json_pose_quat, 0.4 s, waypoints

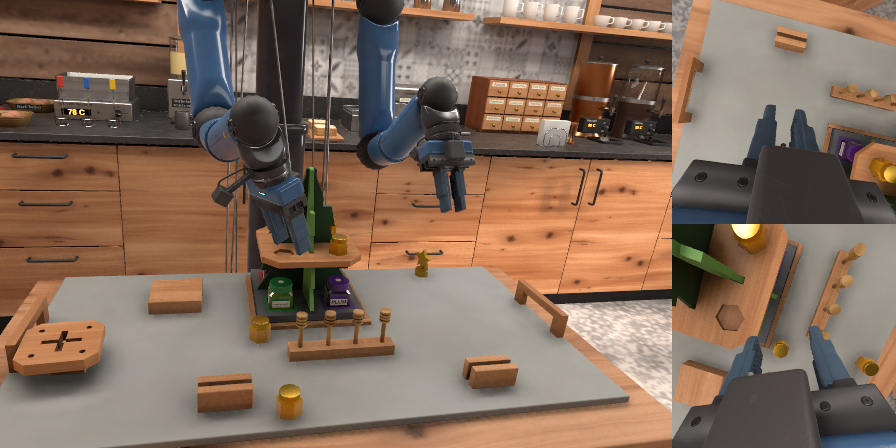R 570 -52 206, -13 32 -94, 87 49 5, 54. L 537 262 261, 52 5 -85, 6 -100 -2, 20. Base. Camera 1389 -180 541, -91 23 -34, 22 97 8
{"right": {"position": [0.570, -0.052, 0.206], "rotation": [0.136, -0.493, -0.853, -0.108], "gripper": 0.054}, "left": {"position": [0.537, 0.262, 0.261], "rotation": [0.020, -0.962, -0.024, -0.271], "gripper": 0.020}, "base": [0.000, 0.000, 0.000]}

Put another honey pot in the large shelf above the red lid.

{"right": {"position": [0.592, -0.104, 0.119], "rotation": [0.122, -0.233, -0.964, -0.035]}}
